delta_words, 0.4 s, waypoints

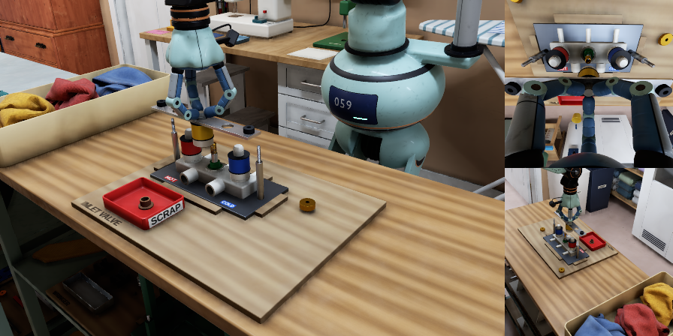R -99 279 729, 0 100 0, 34 -1 -94, 12, tips 0 -15 133, 12 7 133, -12 6 132. Base. Camera 436, -2 46 89, 100 4 0

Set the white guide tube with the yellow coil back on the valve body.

R right 10 down 2 away 13 tipaway 0 close 12t500513490i483489484m516491487 B500500500
